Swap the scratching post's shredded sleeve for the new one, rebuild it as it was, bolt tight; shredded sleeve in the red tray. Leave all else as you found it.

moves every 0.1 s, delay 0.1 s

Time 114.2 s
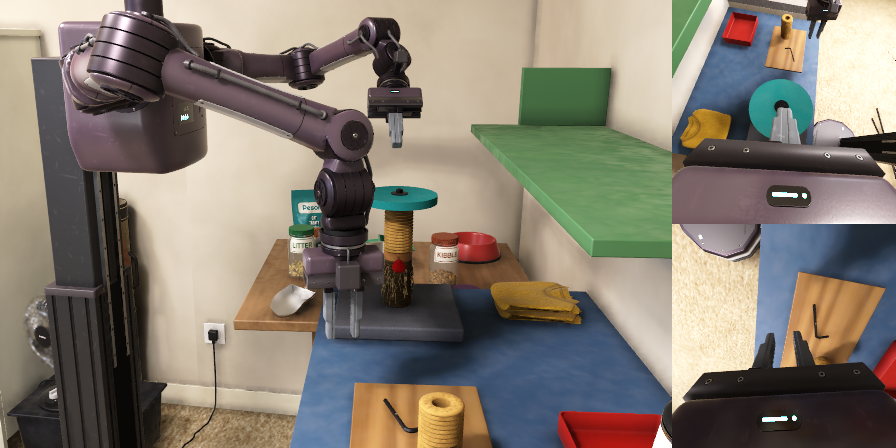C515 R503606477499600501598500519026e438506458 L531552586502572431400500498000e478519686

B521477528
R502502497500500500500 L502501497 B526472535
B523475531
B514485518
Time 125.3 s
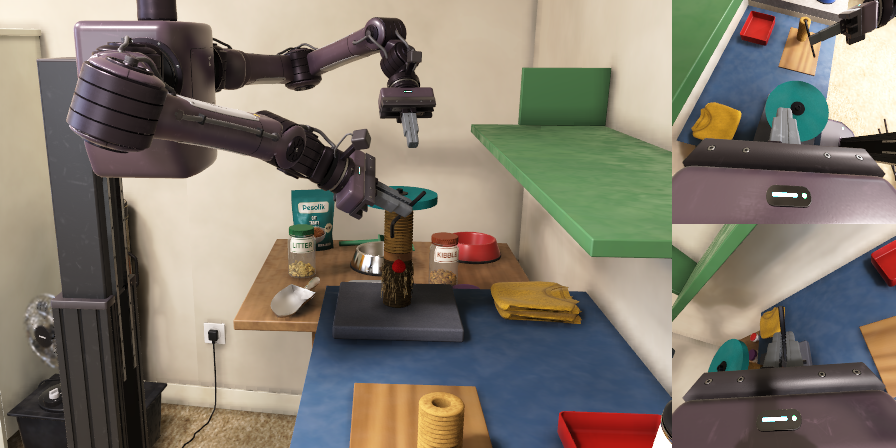C515 R531569530586543525493560420006e441521441 L539552586509572431401500488000e476519680

R500488527526508495500
R500490527526506496500
R500491526526504497500e527518515
R499493525526503497500e526519517
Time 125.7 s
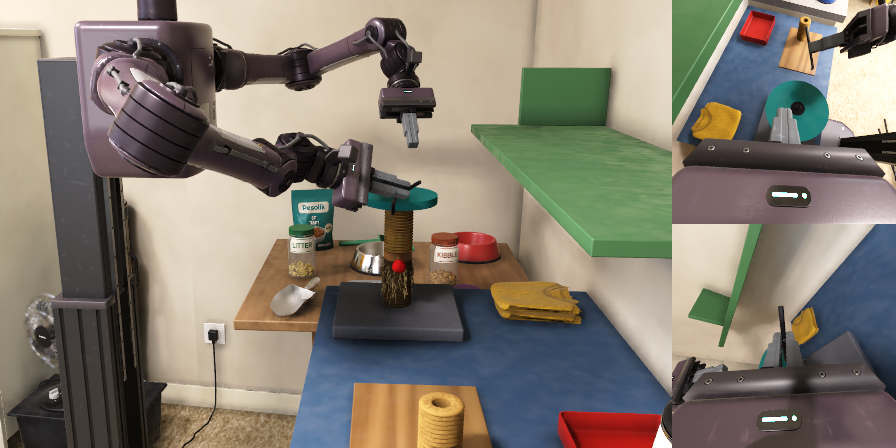C515 R532565542591528529489586451006e452529447 L539553586509572431401500488000e476519680

R499495525526502497500e523522518
R498496524526501498500e519523518
R498496523527500498500e517523519
R499497523526500498500
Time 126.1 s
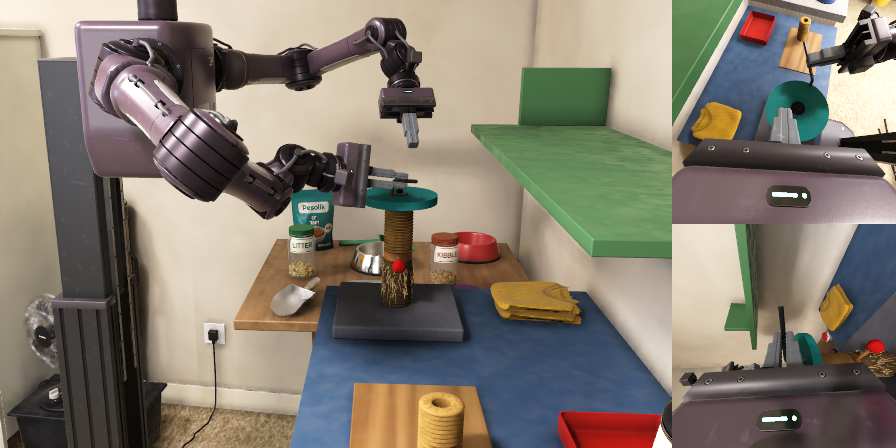C515 R532563552593515535491598483006e459536453 L539552586509572431401500488000e476519680

R501499520521500499500
R503501516516500499500
R507504511509500499500
R510506507504500500500
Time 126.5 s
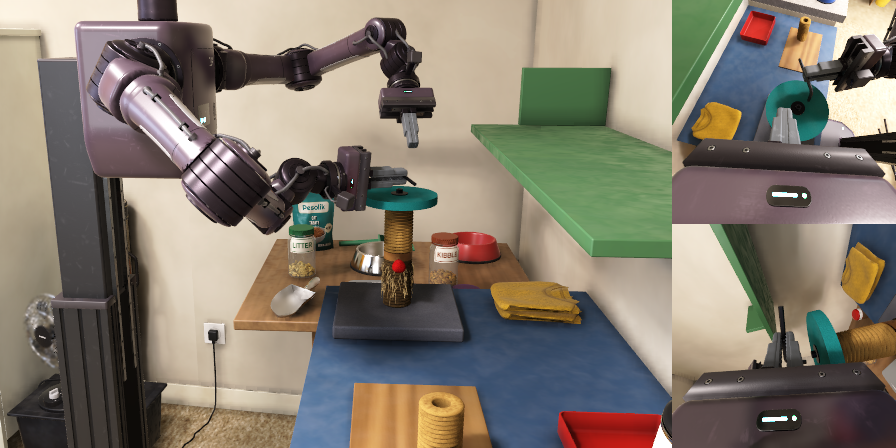C515 R533563561593501538492598518006e465547462 L539553586509572431401500488000e476519680

R508506504
R505505503
R502502501
hold
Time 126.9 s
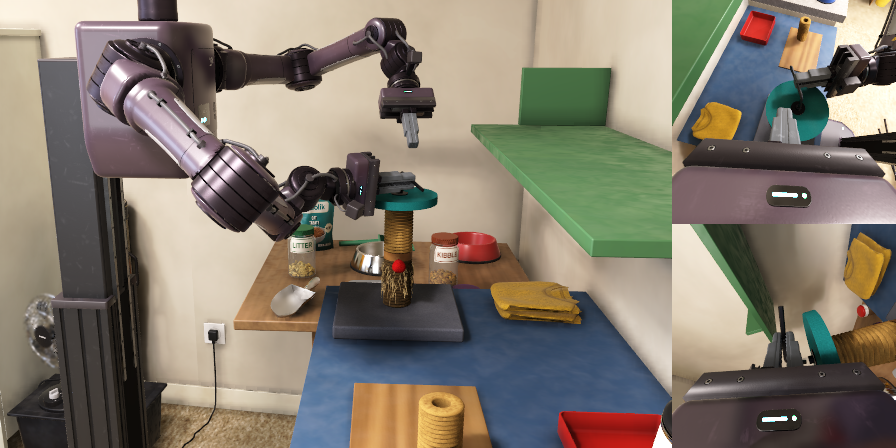C515 R537566563593500538492598519006e466548464 L539553586509572431401500488000e476519680

hold
hold
hold
R498499498
hold
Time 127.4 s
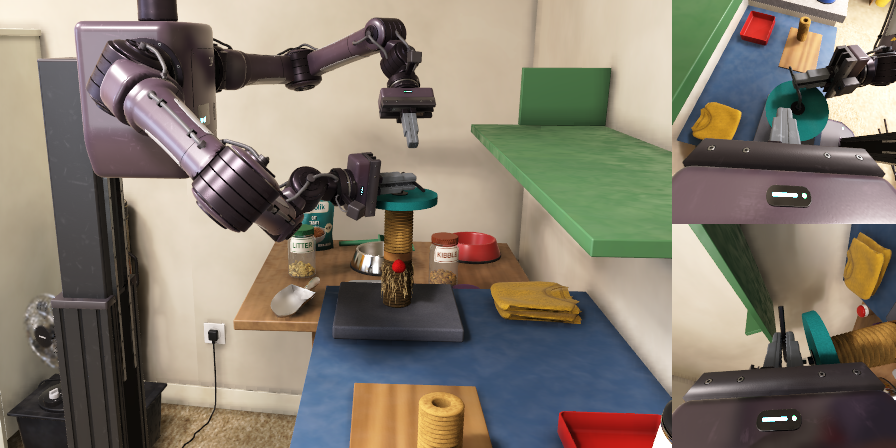C515 R537566563593500538492598519006e466548464 L539553586509572431401500488000e476519681

hold
hold
R499500500 L499506499499500500500
R499500501500499499500e503497501 L499515498498500500500
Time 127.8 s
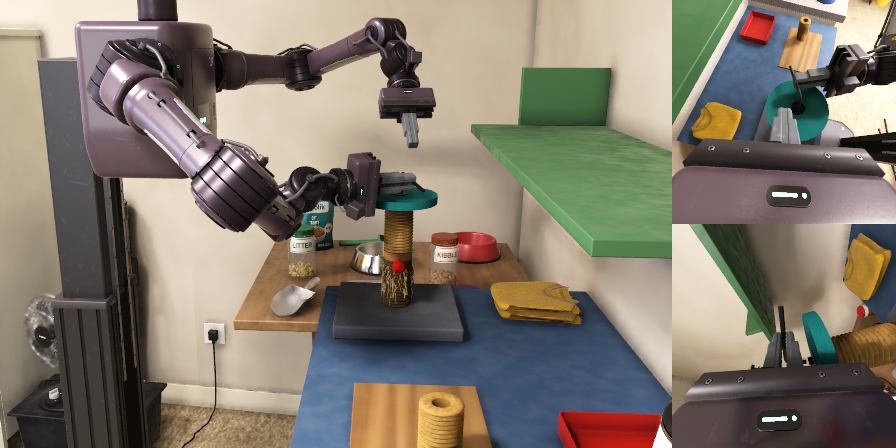C515 R537566563593500538492598519006e466548464 L539553586509572431401500488000e476519681

R499501501 L500526497497500499500
R500501500 L500533496496500499500
R499502500 L500532497497500499500
R499502500500498500500 L500527497497500499500
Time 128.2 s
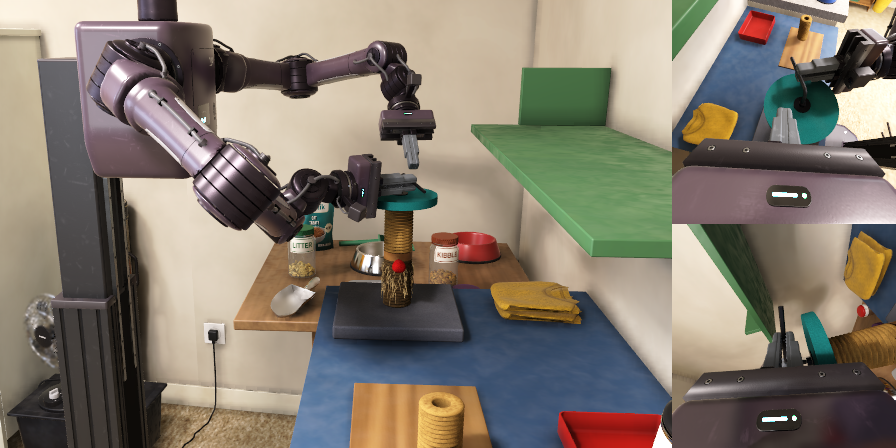C515 R537566563592500538492598519006e467548464 L540567585509568427401500488000e474525682

R498502499 L499519498
R497502498499498500500 L499513499
L499510499
R497501498 L498509499
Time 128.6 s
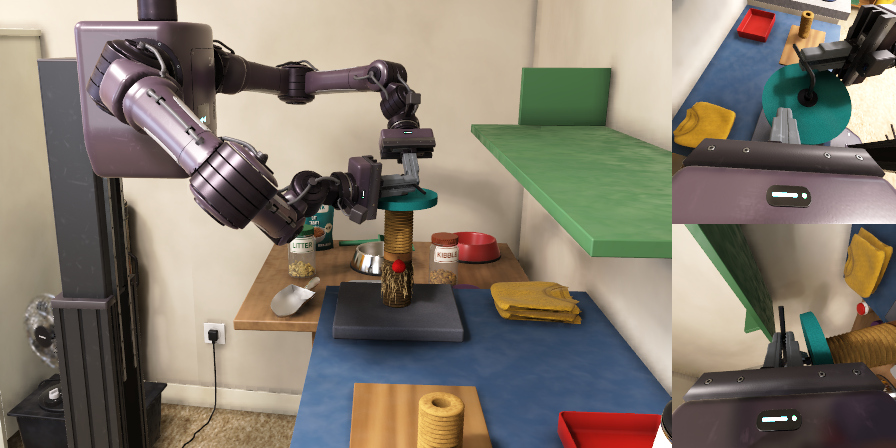C515 R537567563591499541492598519006e466547463 L540573585510566426401501488000e473528682

R498500499500499500500 L498509500
R501501499500498500500 L498511501
R503501499500497500500
R503501499499498500500
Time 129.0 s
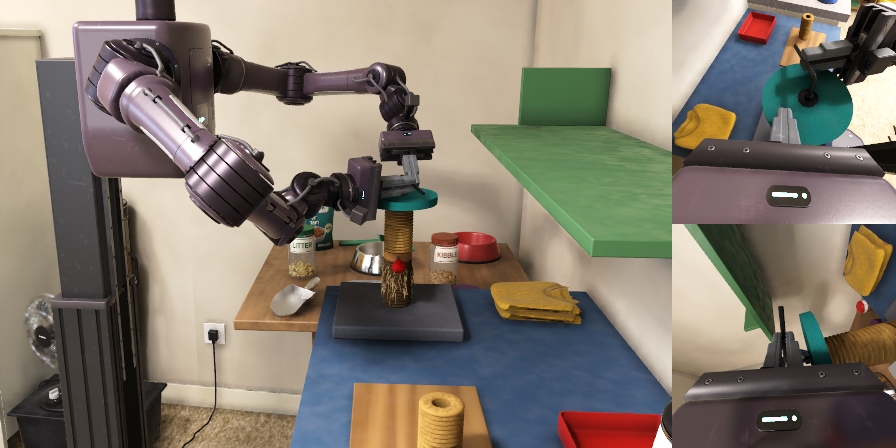C515 R537567563590499544492598520006e465545461 L540573585510565425401502488000e473529682

R502499500494499498500
R501497501489500496500 L498511500
R500497502487501494500e506496503
R500498503488500494500
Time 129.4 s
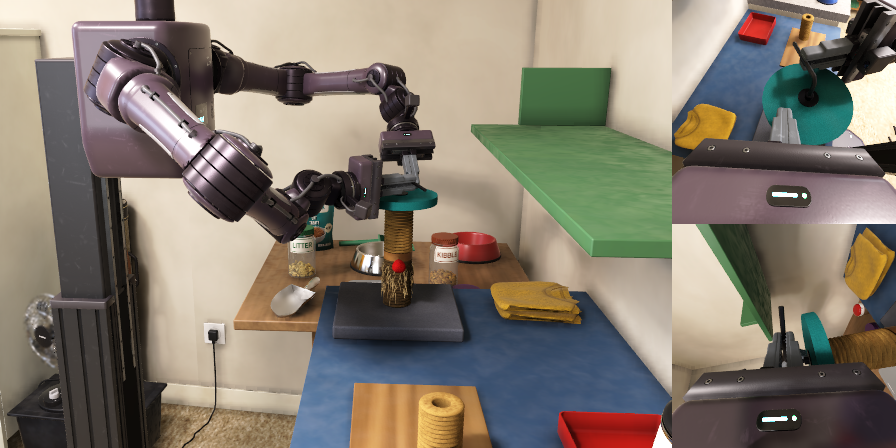C515 R537566564589499545497600507006e466543461 L540573585510565425401502488000e473529682

R502500503492496496500
R503500503496491498500
R504501503498487500500
R505501503499485500500
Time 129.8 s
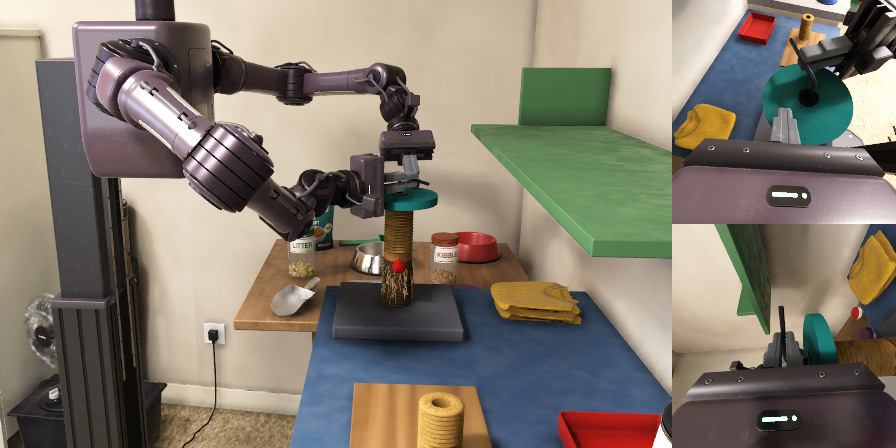C515 R538565565585499553501600501006e466541460 L540573585510565425401502488000e473529682

R505501504499483500500e497481491
R505501505499482500500e500482494
R504501505499482500500e502485497
R504501505499482500500
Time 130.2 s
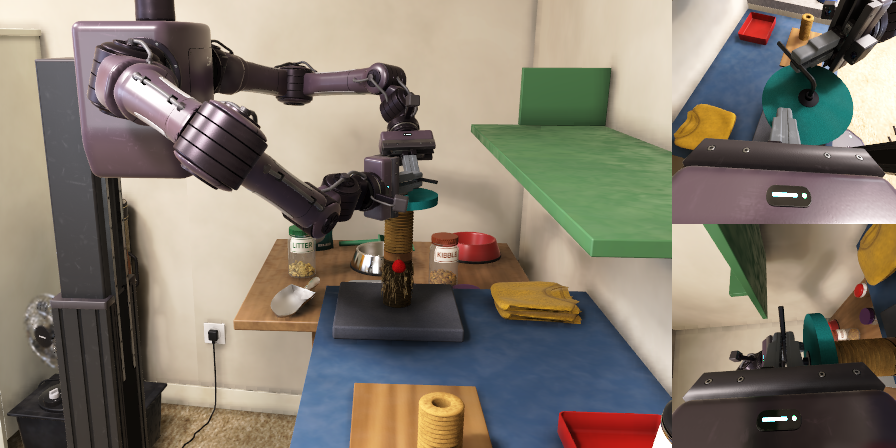C515 R540565567568499573501600501006e464533455 L540573584510565425401502488000e473529682

R504501506499483500500
R503501505500485500500
R501501503500491500500
R500501501499497500500
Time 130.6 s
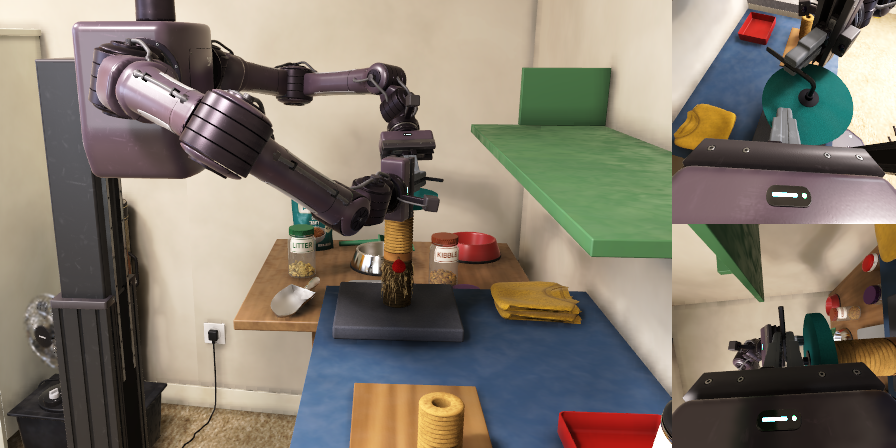C515 R541565569548499587500600501006e466529456 L540573585510565425401502488000e473529682

hold
hold
R500501500500500500536 L497505500
L497499501503500502500
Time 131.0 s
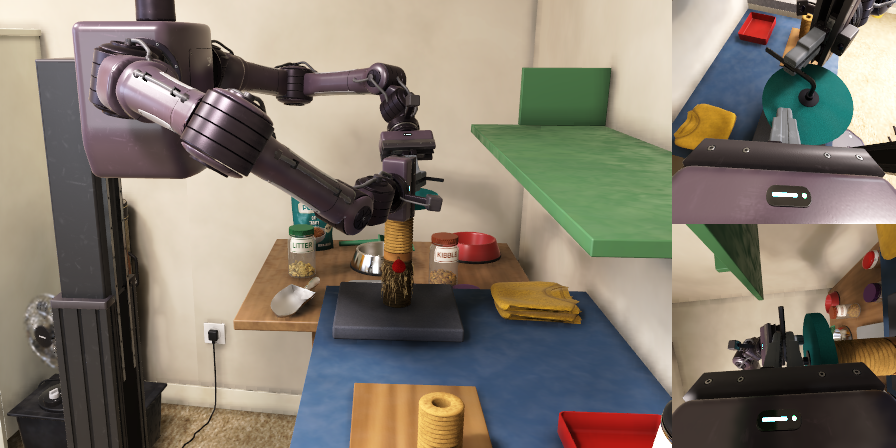C515 R541565569548500588500600501006e466529456 L540573585510565425401502488000e473529682

L496493501507501502500
L494488502511502501500
L491489503514503501500
R498498499 L490493504516504501500e516479486
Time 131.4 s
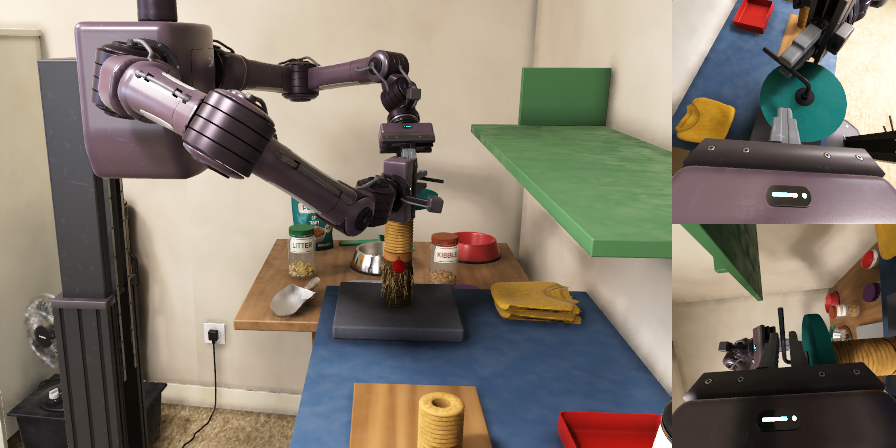C515 R542566569548500588500600500028e466529456 L538570586506576435400500490000e477524679

R497498491 L491494503513503501500e516480487
R496499480 L490496502510502501500e511484490
R494499472500502500500 L475498500511503501500e505481494
R492499469500505500500 L458499494514504500500e504471496
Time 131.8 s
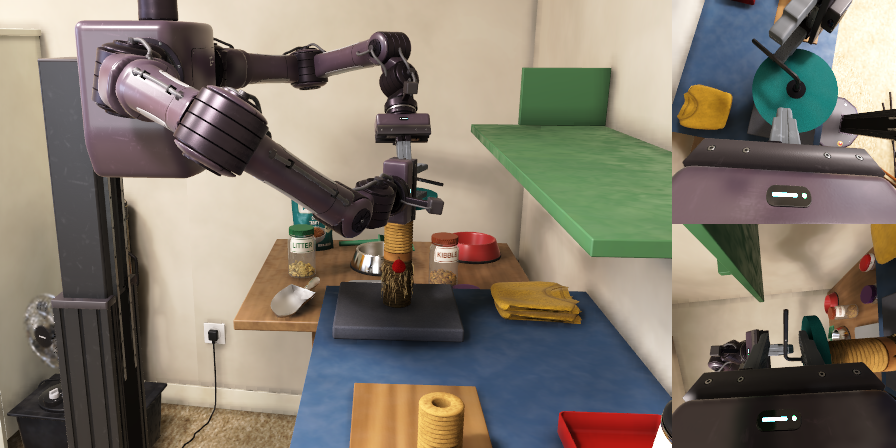C515 R541566564549500587500600500042e464528454 L534568587503585448400500494000e481518676

R490499475500509500500 L456499480515503500500e513466481
R488498484500513499500 L465499465515503500500e524462463
R488499491500516499500 L484501455515504501500e530456442
R488499494500517500500 L504501453515504501500e527454426
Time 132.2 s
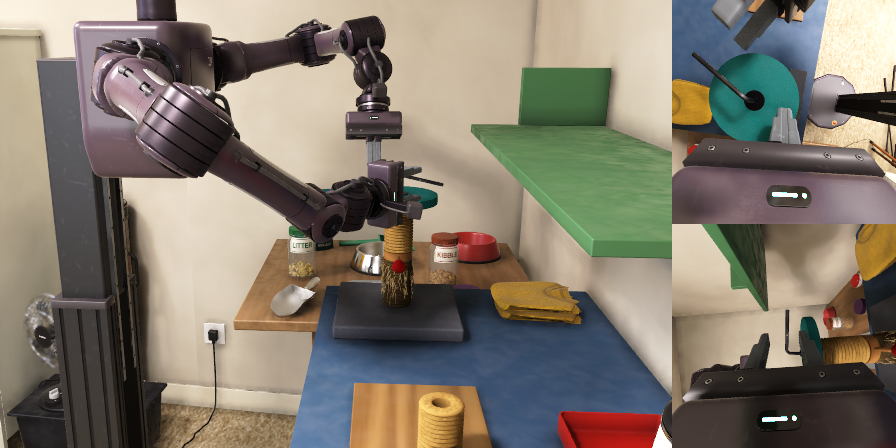C515 R537565554562500579501600500042e455527448 L518568576501595468400501500000e486504669

R488499496500517500500 L524500460515503500500e519462420
R486499497500517500500 L537500472514503499500e508468420
R485498498500518500500 L543500491514504499500e499474429
R484498498500518500500 L544499511513504498500e495483443
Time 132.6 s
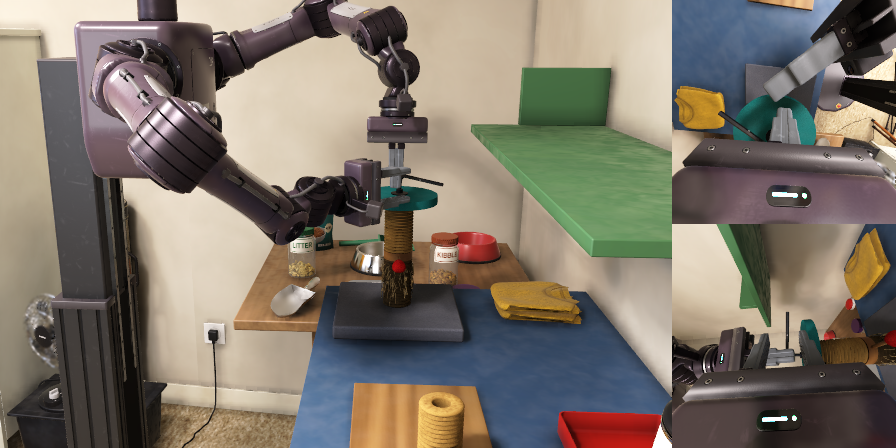C515 R531565551582500557500600500042e453533448 L533569561499600493400499505000e494484628

R484498498500518499500 L535498532508502498500e497493478
R485499498500517499500 L522498546e499498513
R488499500500513500500e506530516 L502500553e497496538
R492499501500509500500e501523512 L480500550
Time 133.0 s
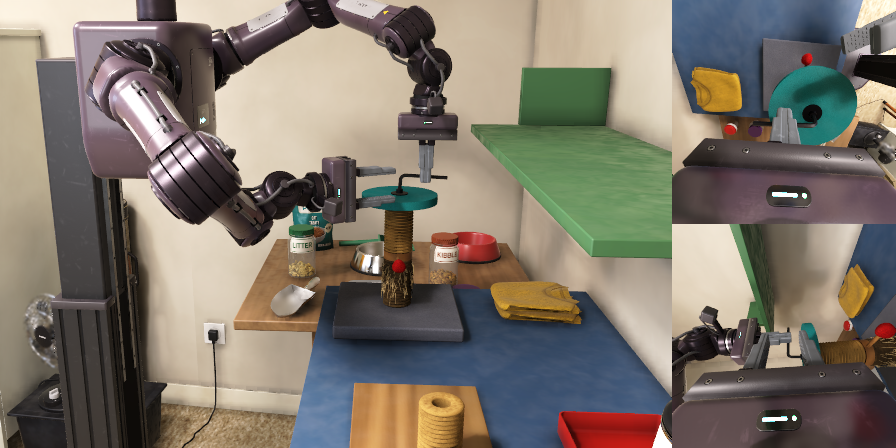C515 R525565550593500536500600500042e456545454 L543568578500600500400500507000e492480631

R494499500500505500500e500513507 L460499533
R496499499 L449499512
L450500489
L458499469
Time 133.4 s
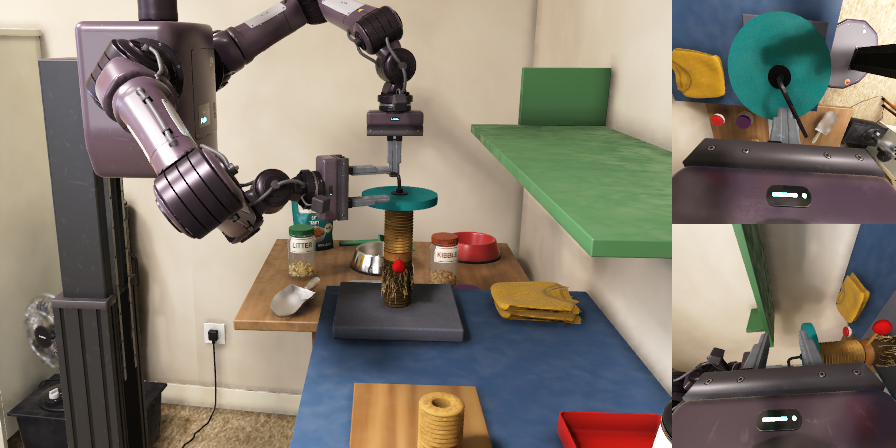C515 R524564550595500532500600500042e456548456 L524568585501600499400501507000e487478647

L477500455e509499466
L498500449e510500453
L520500455e509504450
L536500468e507507454
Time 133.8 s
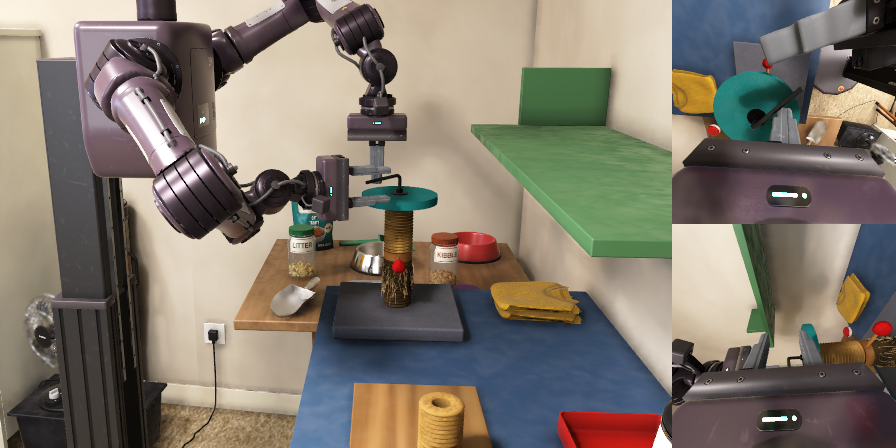C515 R524565549595500532500600500042e456548456 L521568567500600500400500507000e490478635

L546499490e505508467
L548499512e504508481
L538499534e502504505
L522498548e500499524
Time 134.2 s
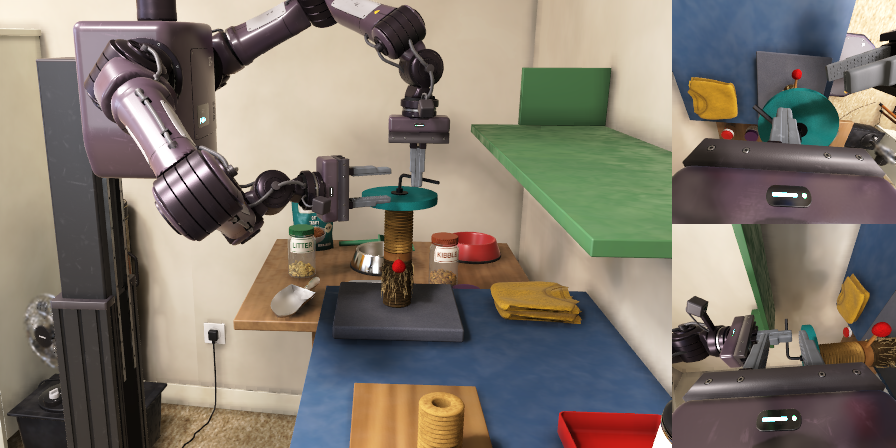C515 R524565549595500532500600500042e456548456 L542568567500600500400500507000e492481622

L498498552
L476499548
L458499531
L449499511
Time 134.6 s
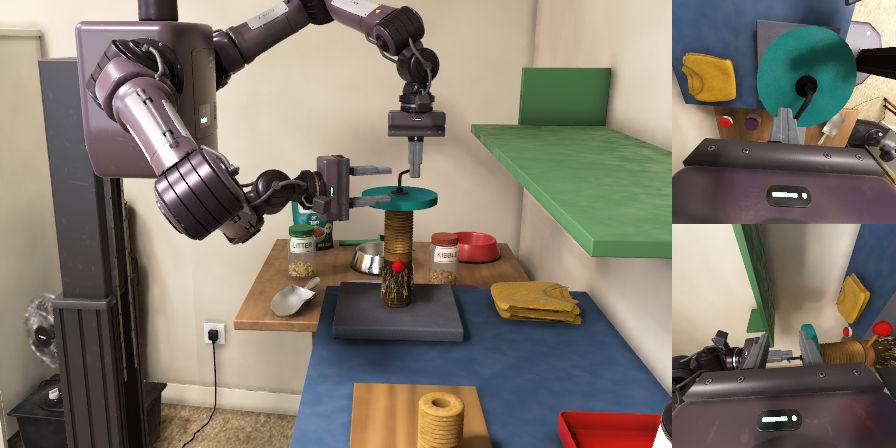C515 R524565550595500532500600500042e456548456 L537568585500600500400500507000e490479638

L451499487e495495507
L460499467
L479500453
L500500449
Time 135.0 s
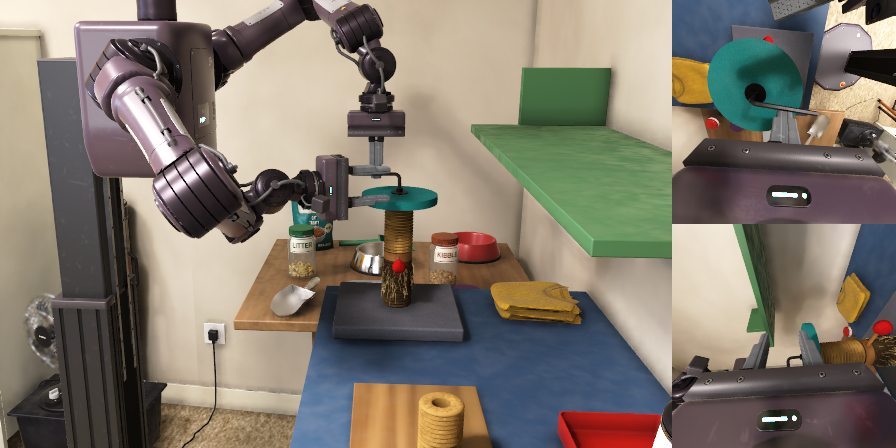C515 R524564550595500532500600500042e456548456 L519568577501600500400501507000e487477644

L523500456500500501500
L536499468e505505454
L525499485
L508499497
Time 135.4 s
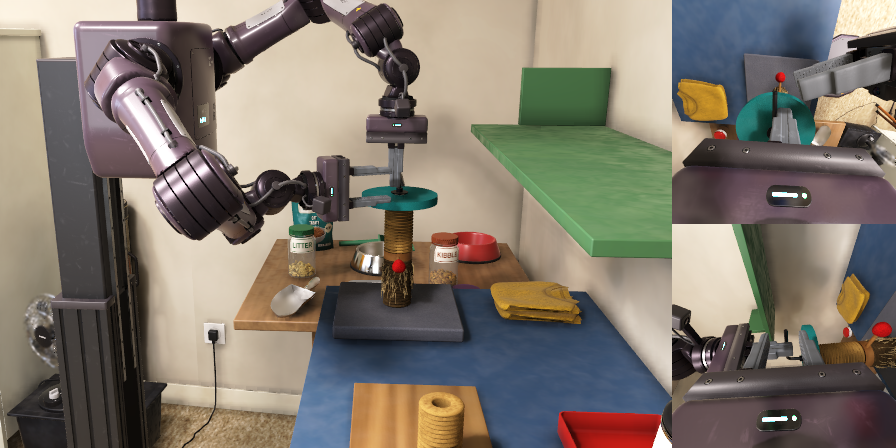C515 R524565549595500532500600500042e456548456 L530568559500600501400499507000e491479622

hold
hold
hold
hold
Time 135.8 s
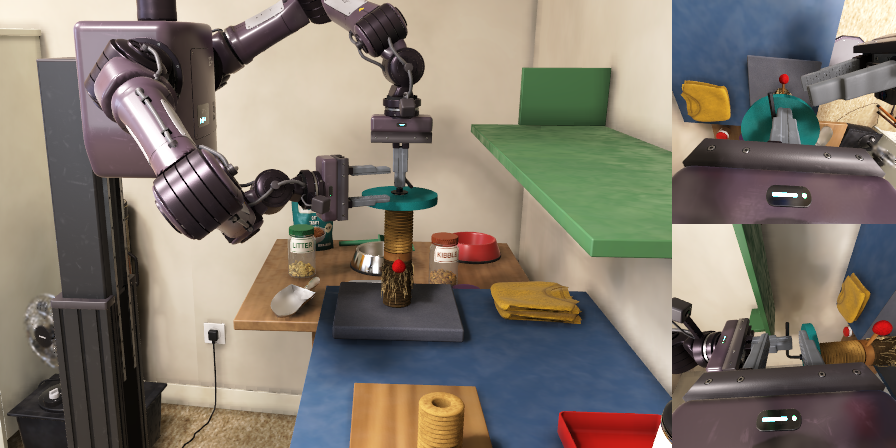C515 R524564550595500532500600500042e456548456 L530568560500600500400500507000e491479622

R500500501
L500500501
R499499502
R499499502
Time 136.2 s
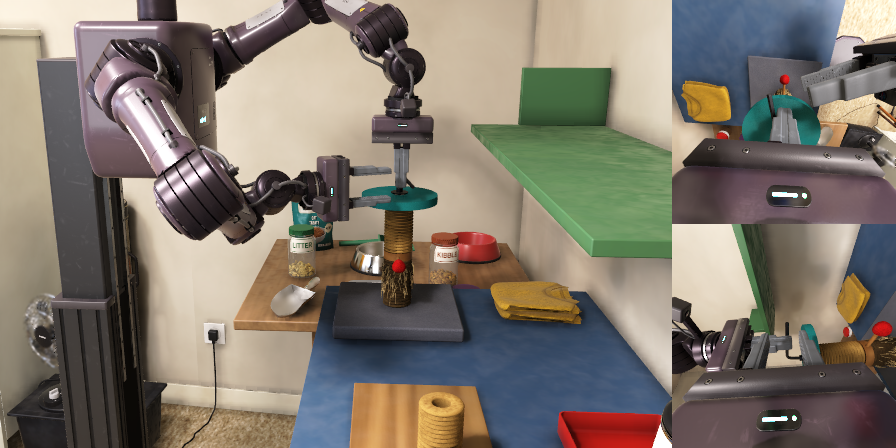C515 R524565549595500532500600500042e456548456 L531568560500600500400500507000e491479622

hold
hold
L520499510
L539499520
L536500535
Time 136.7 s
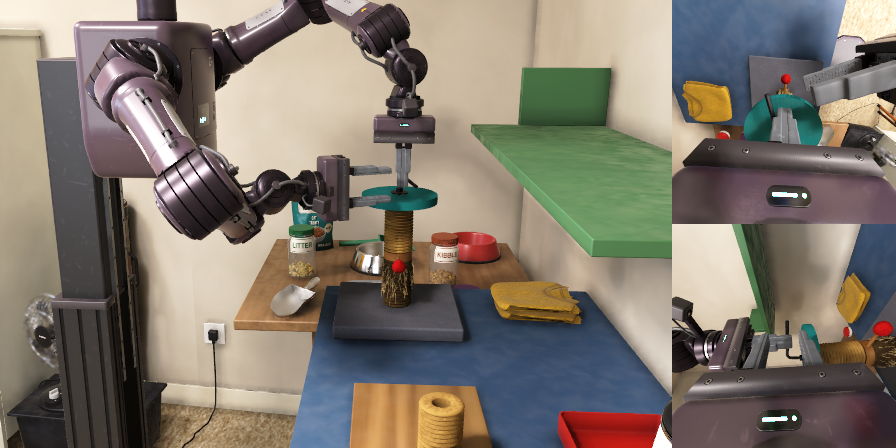C515 R524564549595500532500600500042e456548456 L534568561500600500400500507000e491479621

L520500546
L497499551e495493540
L476498547
L458498530
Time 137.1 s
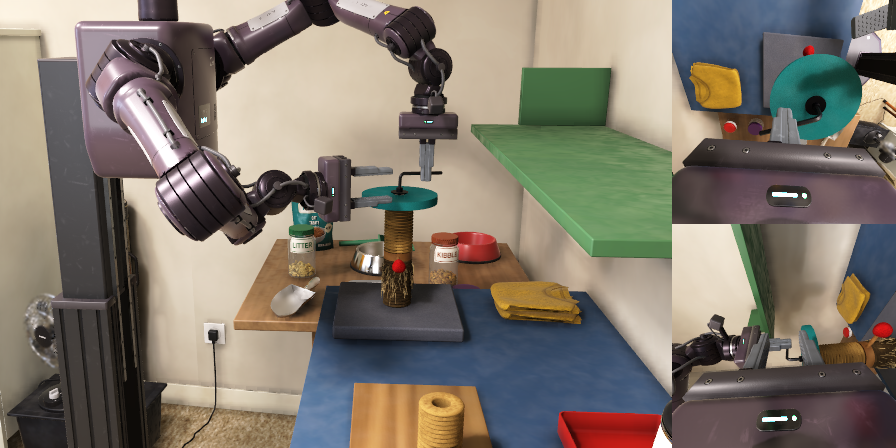C515 R525565549595500532500600500042e456548456 L543568579500600500400500507000e491479632

L449498511
L452499488
L461500469e502497487
L479500455e507497467
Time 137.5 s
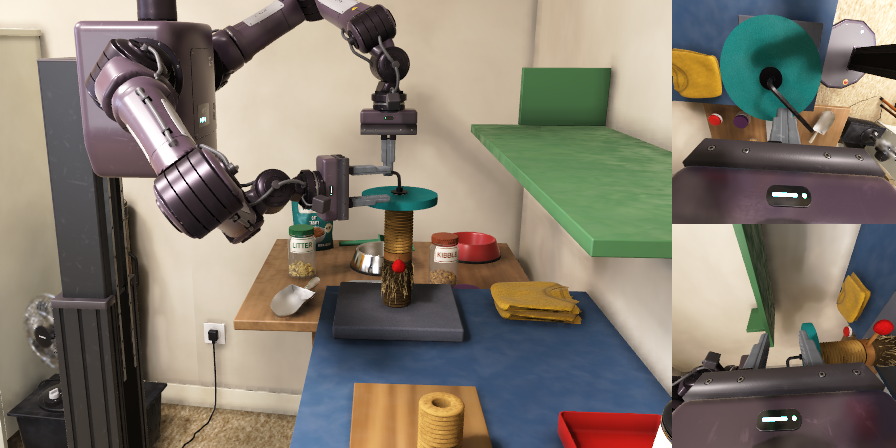C515 R524564550595500532500600500042e456548456 L522568582501600500400501507000e487476644

L498499450e510501455
L519499455e509505452
L536500468e507508455
L546500490e505509467
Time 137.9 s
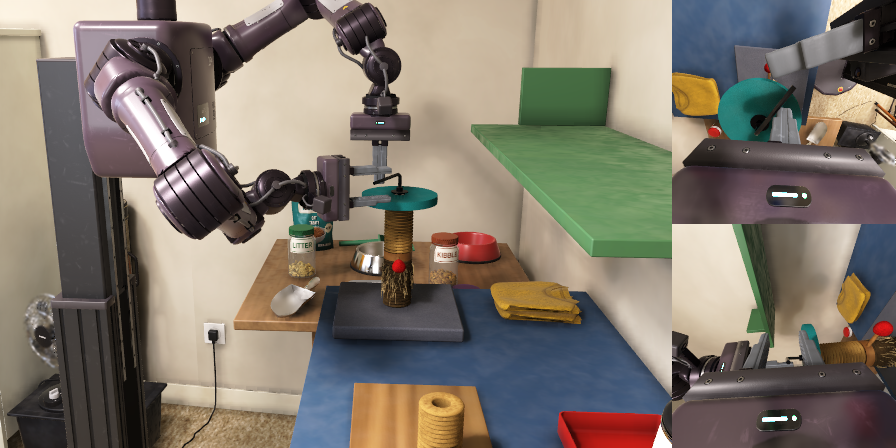C515 R524565549595500532500600500042e456548456 L525567563500600501400500507000e490477624

L547499511
L538498532
L523499546
L501499551
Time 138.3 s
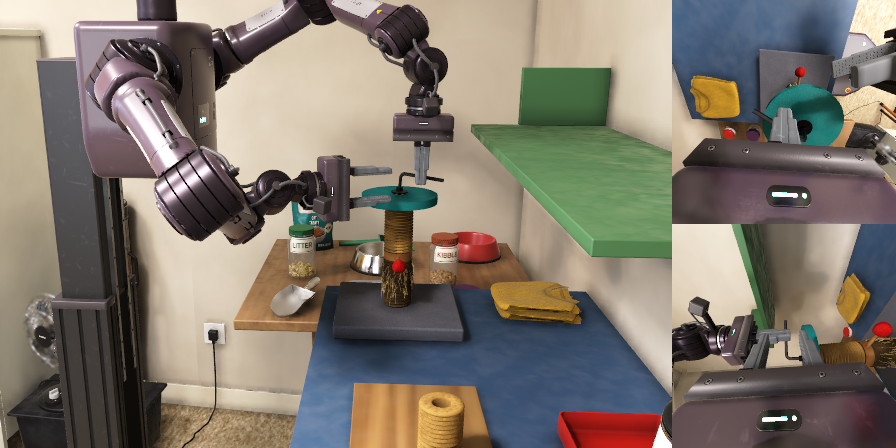C515 R525565549595500532500600500042e456548456 L542567567499600500400499507000e491479621

L480499548e491491546
L462498533e487490543
L450499515e488494533
L450499492e494497514
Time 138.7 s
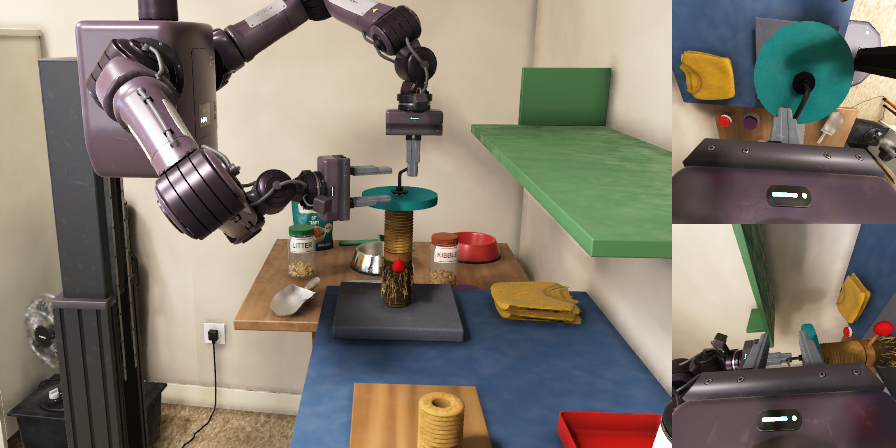C515 R524565550595500532500600500042e456548456 L533567586500600499400500507000e486475644

L458499473e501498492
L475500457e508500471
L494500450e511503457
L516500453e510505452
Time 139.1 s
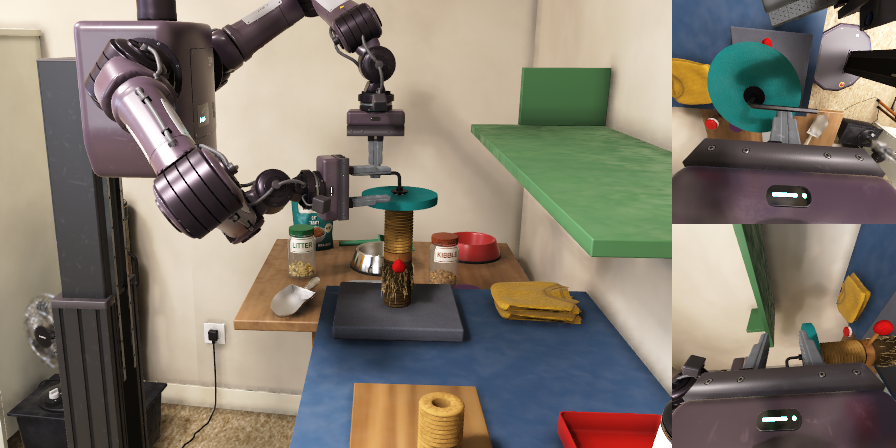C515 R524564550595500532500600500042e456548456 L519567573500600500400500507000e488475635

L532499464
L532499481
L523498495
L509492501
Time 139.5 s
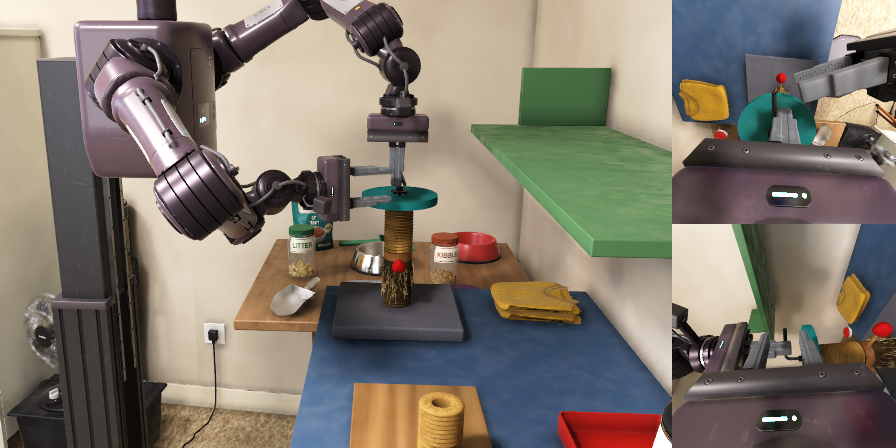C515 R525565549595500532500600500042e456548456 L531567560500600501400499507000e490477620

L499485504499500499500
L496481512495499500500
R499499501 L497482522491498500500
R503499507 L500487532487496500500
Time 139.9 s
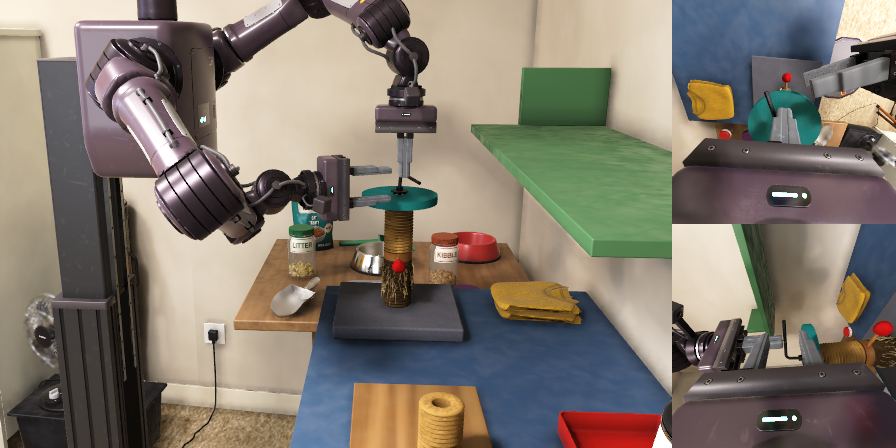C515 R524565549595500532500600500042e456548456 L532561563500600495400500506000e489475630

R507499514500501499500 L502492538485496501500e491508564
R512499521 L504494541484496501500e486512564
R516499524 L504493538484496500500e484516559
R518498521 L502494529487496500500e485515544
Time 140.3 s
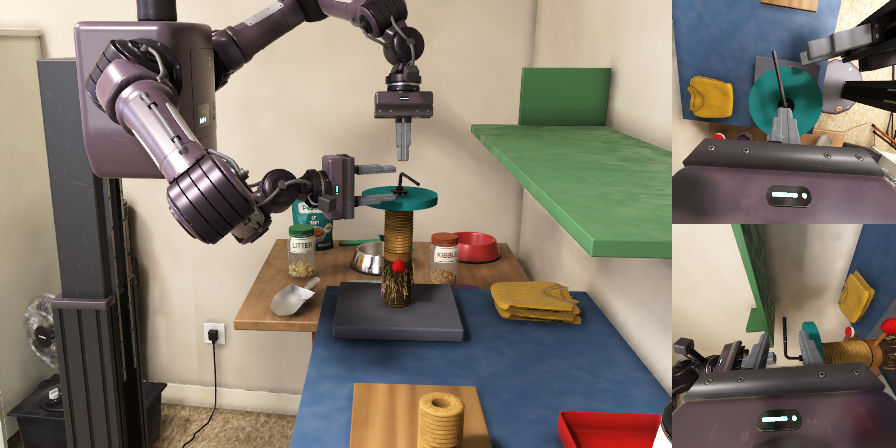C515 R528565554595500531500600500042e460551461 L533558577500597476400500500000e485478652

R517499516 L500496519491497500500
R513499509 L499498508
R508499505
R504499501500500500500 L499499498
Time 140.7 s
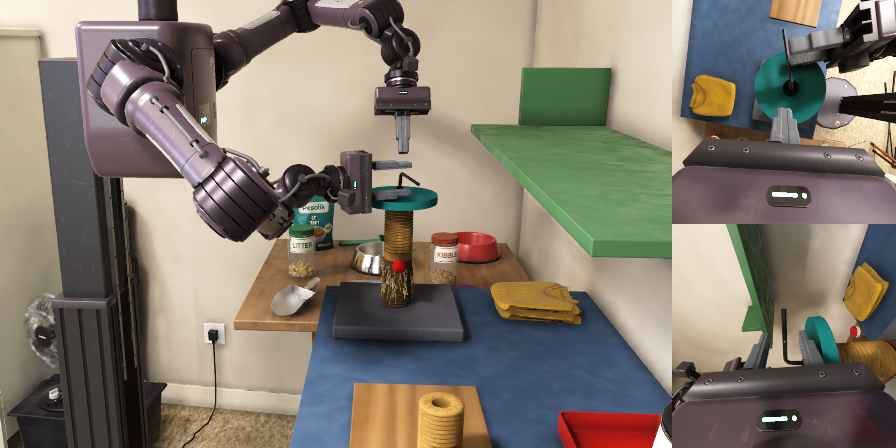C515 R535564563595499531501600500042e466552467 L534556587502593462400501496000e479483667

R500499500 L499499499
hold
hold
hold
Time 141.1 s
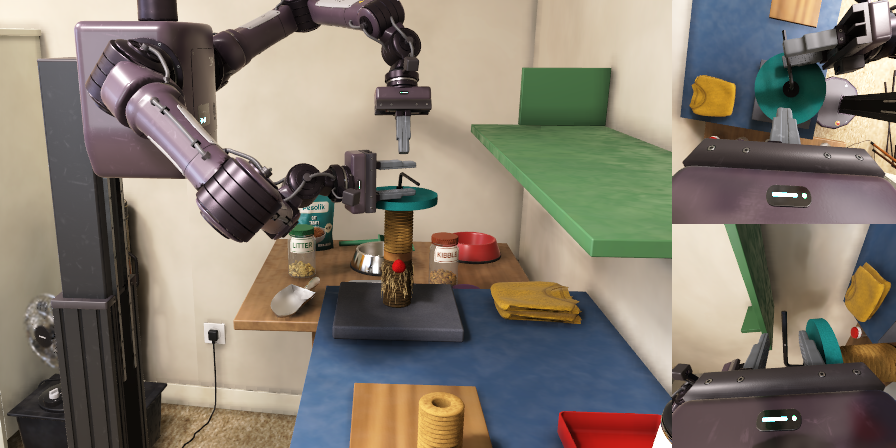C515 R537564563595499531501600500042e467552468 L534556586502593463400500496000e479483666

hold
R498499500 L498499499
R497499500
hold
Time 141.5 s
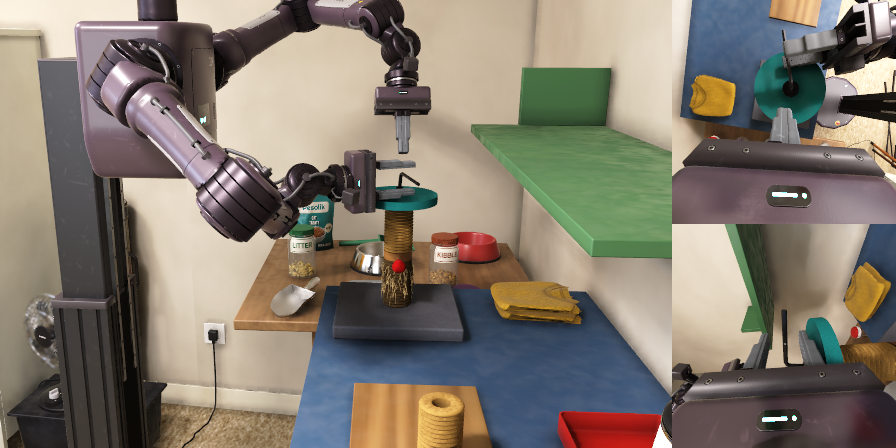C515 R537564563595499531501600500042e467552468 L534556586502593463400500496000e479483666

hold
hold
R499500498500503500500 L497502504495499500540
R498500497499506500460 L495506510489497499540
R497500500499504500460 L492511519482496498540
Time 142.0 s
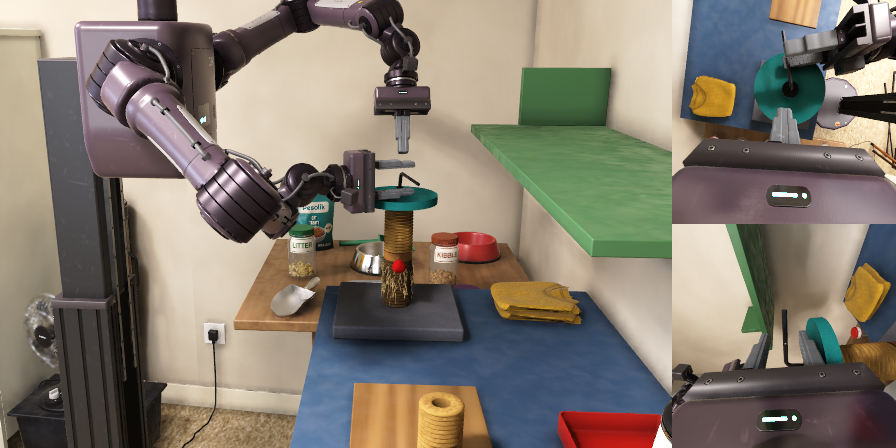C515 R536564562596500529500600500042e467553469 L534557586502592460400500496000e478484669

R498499502500501500460 L490513524477494498540
L489516524475493498540
L490518520475494497540
R499499498500500500470 L491523513476494497540
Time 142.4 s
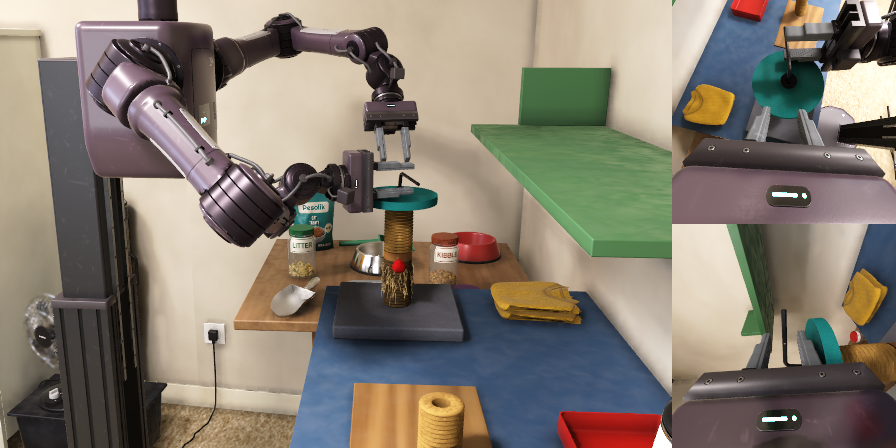C515 R536564563597500526500600499022e467555471 L530564597511571431401501486053e458506692

L492527507478494497529
R499500497 L493534501479495496500
L494539495480495495500e499515501
L495543490482495496500
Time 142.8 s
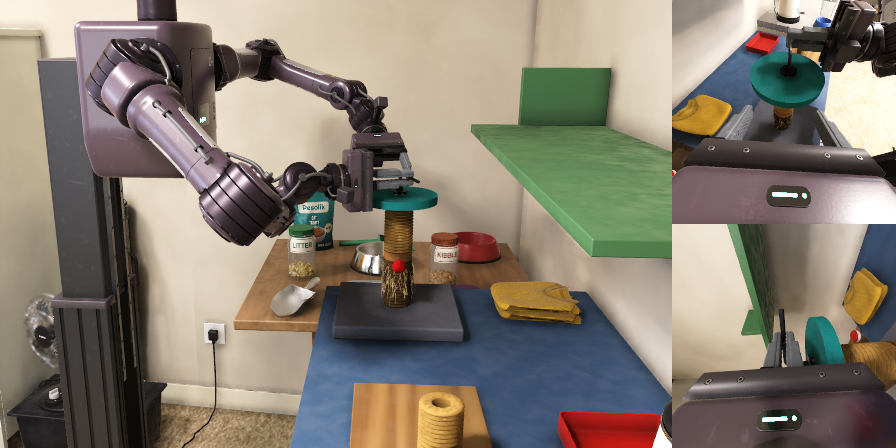C515 R536564563596500526500600500006e467555471 L527575600519548414402500479090e450515696

L496543486483495496500
L498543481487496497500
L501540477491498498500
L503531477
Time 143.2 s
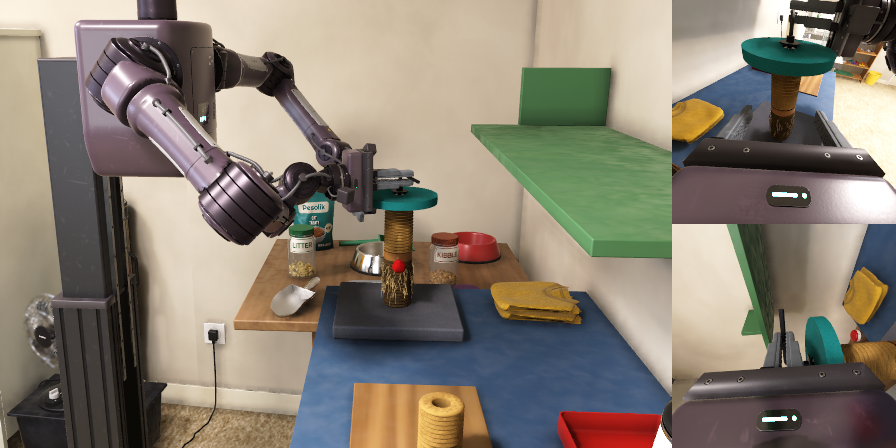C515 R536564563596500527500600500006e467555471 L526594595527525407404500472090e459524692

L503521481499499499500
L502509489
L500502496
hold
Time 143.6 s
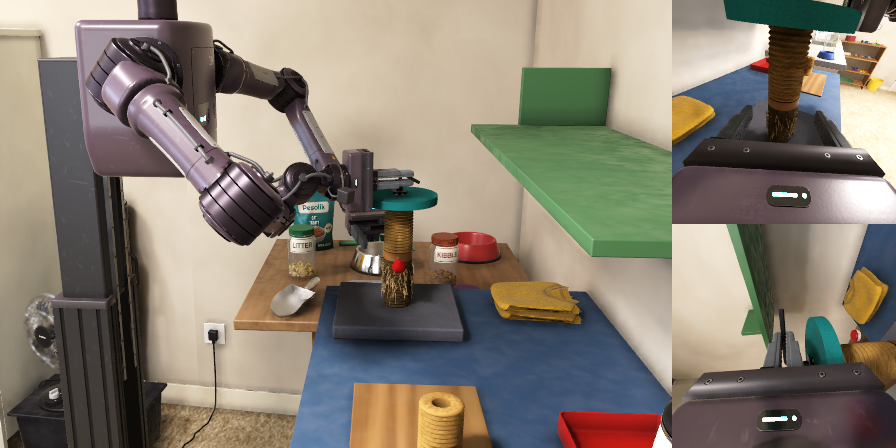C515 R536564563596500527500600500006e467555471 L527604588529520406404500471090e467532686

hold
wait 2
L499499498
L500499497
hold
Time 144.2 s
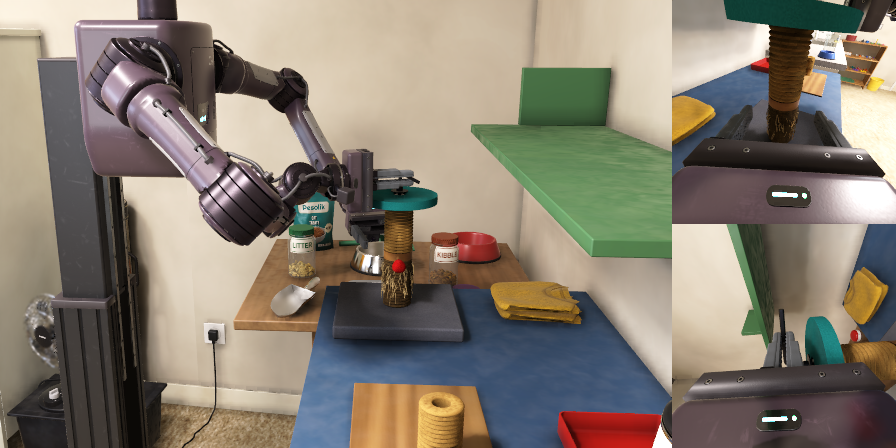C515 R536564563596500527500600500006e467555471 L527604588529521406404500471090e467532686

hold
hold
R502499500500493500500
R505499503500485500500
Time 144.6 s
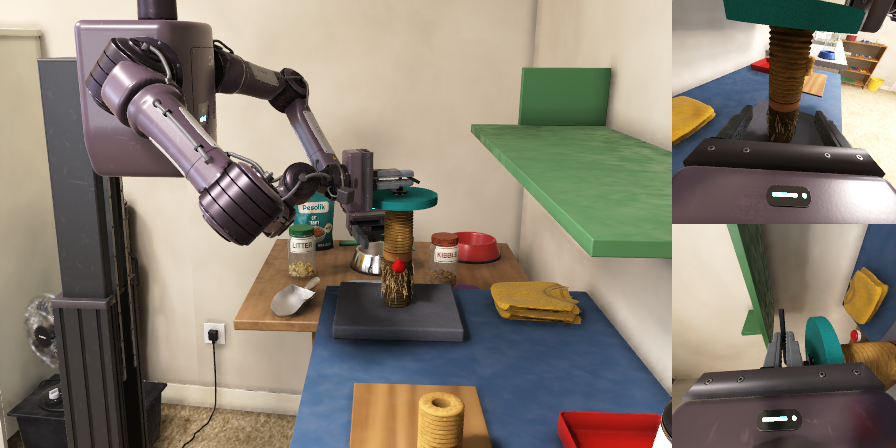C515 R536564563596500528500600500006e467555471 L528604587529521406404500471090e467532686

R506499504500481500500e494465470
R505499504499481500500
R505499504499481500500
R505499505500481500500 L498499501
